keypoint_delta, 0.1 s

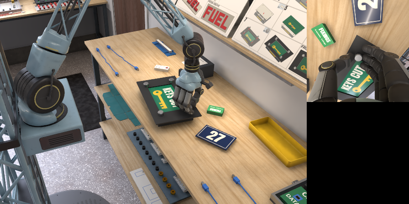R 141 793 1106, 0 100 0, -74 0 -67, 22, tips 0 -22 175, 30 21 177, 0 23 178, -30 18 178. Camera 869, -1 57 82, 100 2 0

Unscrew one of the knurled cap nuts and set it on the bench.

R500500501482500494517500507t500512495i500495499m500491498r500495498
